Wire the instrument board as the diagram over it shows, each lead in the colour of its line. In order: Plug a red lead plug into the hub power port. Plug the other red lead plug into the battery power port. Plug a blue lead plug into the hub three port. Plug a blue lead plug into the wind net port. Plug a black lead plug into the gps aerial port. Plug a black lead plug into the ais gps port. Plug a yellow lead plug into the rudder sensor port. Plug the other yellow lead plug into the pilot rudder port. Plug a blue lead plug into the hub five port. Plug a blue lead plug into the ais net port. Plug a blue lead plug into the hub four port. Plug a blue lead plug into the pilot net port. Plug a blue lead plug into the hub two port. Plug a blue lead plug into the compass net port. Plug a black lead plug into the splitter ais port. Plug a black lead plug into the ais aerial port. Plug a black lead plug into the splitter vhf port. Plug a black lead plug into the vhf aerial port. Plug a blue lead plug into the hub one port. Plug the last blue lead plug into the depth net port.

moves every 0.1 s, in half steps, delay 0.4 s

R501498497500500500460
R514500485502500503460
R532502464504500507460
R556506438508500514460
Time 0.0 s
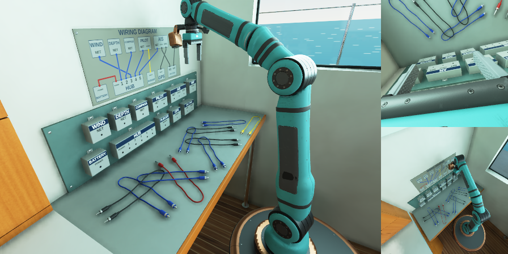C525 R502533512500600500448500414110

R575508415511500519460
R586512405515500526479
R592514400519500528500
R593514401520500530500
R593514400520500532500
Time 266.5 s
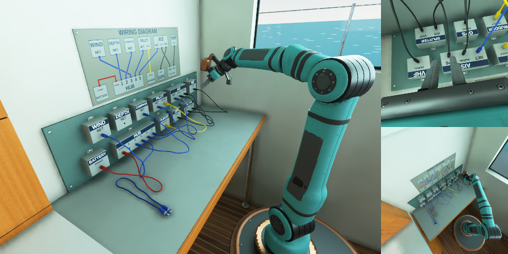C525 R515571533434569530459501409023

R493502349500476500500
R492502349498474499500
R493500350498474500500
R493500348498474500500
R493502349500474500500
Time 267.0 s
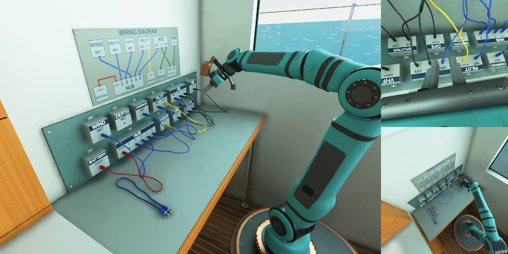C525 R513572506431570521472501404023

R492500350500474500500
R492502350500474498500
R493500352498476500500
R494502350498476500500
R493500350498476500500
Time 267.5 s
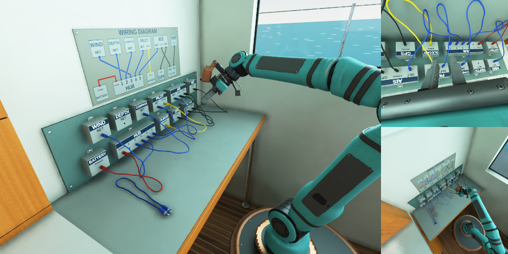C525 R511573473429570507490500400023

R494502350498476500500
R492500353498476500500
R493500354498478500500
R492500362500480500500
R493500369500482500500
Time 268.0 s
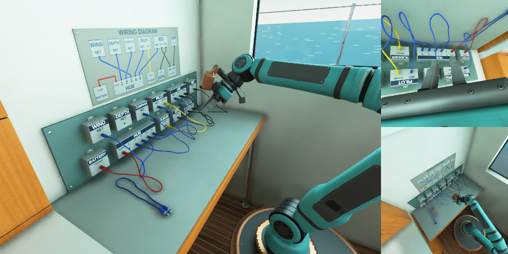C525 R509574443429570495507501400023

R493500376500482500500
R493500382498484500500
R491500385498486500500
R492500390498488501500
R492500398498490501500
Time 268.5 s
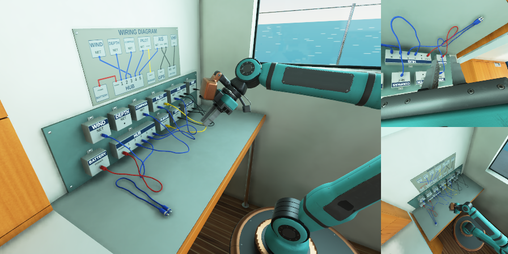C525 R508574414431571486521501402023

R492500414498492501500
R495498442
R495498469500496500500
hold
hold
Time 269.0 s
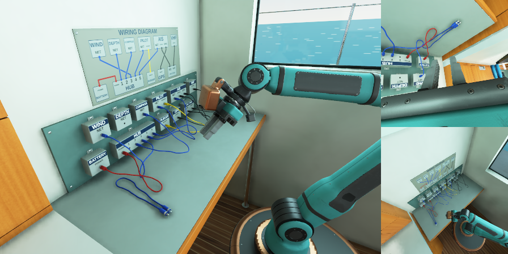C525 R507575392433571479530501405023

hold
hold
hold
R500500500
R499502502
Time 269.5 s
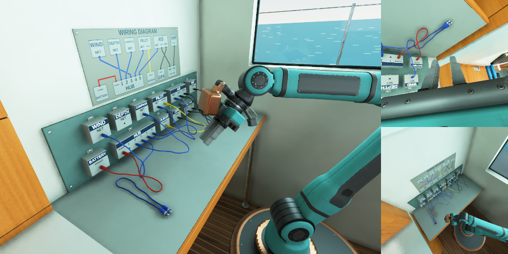C525 R506575385433571477533500405023

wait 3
R479504493500486500503
R460510486498470499500
R439518480498450499500
R431520478498436499500
R431522477499428502500
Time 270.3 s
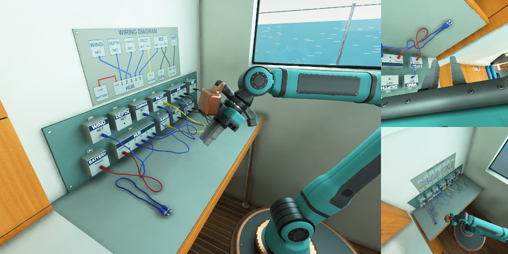C525 R506575385433571477533500406023

R435524479499426502500
R440526479499426502500
R446528482500426500500
R450530482500426500500
R454532483500426500500
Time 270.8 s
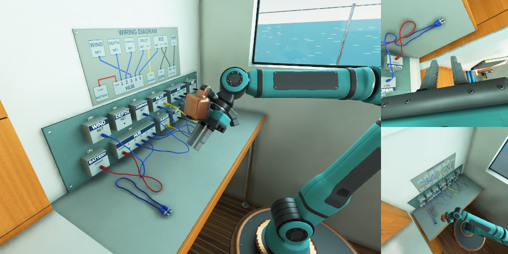C525 R496578381444571457561500421026

R456536483499426498500
R459538485497424499500
R460540485497424499500
R463540487498424500500
R465544487500426500500
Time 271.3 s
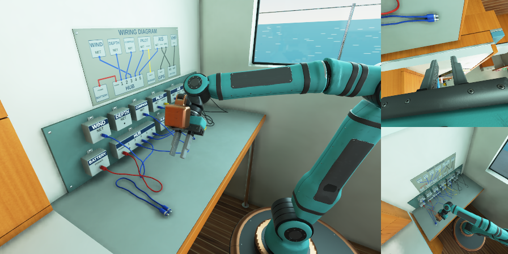C525 R485583378469571437590500456026

R466548487500426500500
R467552486500426500500
R468558489500426498500
R468564487500426500500
R467568489500430500500
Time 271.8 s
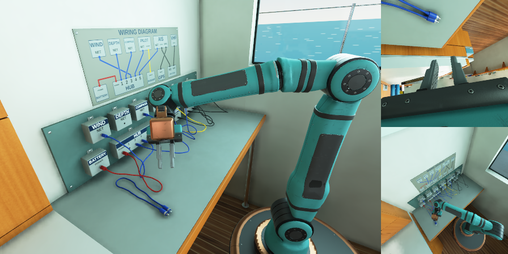C525 R476592375508571430599500512026

R469566489500444500500
R474556491500460500500
R484536494
hold
R500504500500498500500
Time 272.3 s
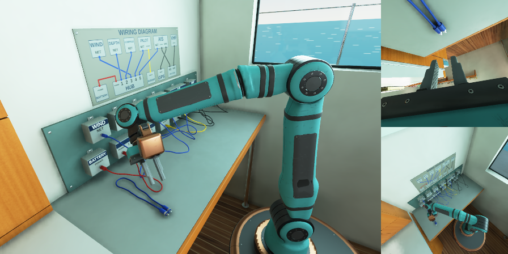C525 R469605373542571443581500559026

hold
hold
hold
hold
R506496503
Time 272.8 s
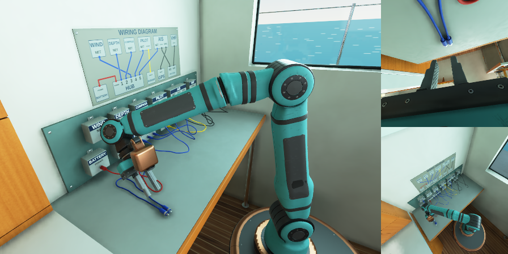C525 R465613371551571451569500573026

hold
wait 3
R503514497500496500487
R503534494500492500500
R503558492500488500500
R502568493500488500500
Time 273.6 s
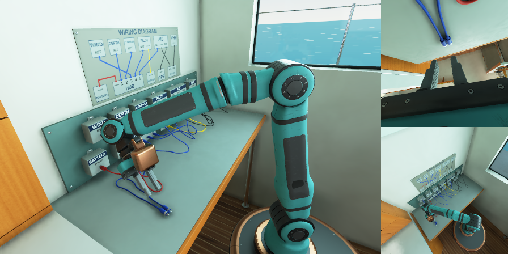C525 R466612371551571451569500572026

R503564495
R503554497
R503534497500498500500
R503520500
R503510500
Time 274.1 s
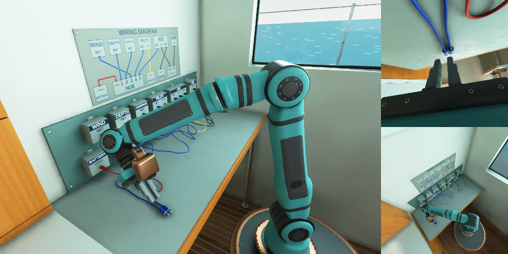C525 R466621370554571454565500576013

R503504500500500500521
R505502503
R509498505
R516498500
R523498494501500502492
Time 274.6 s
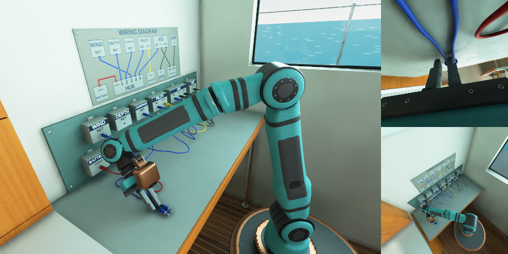C525 R466628370555570455564500577013

R527498486
R526498478500500500496
R521498478
R518500480
R516500484
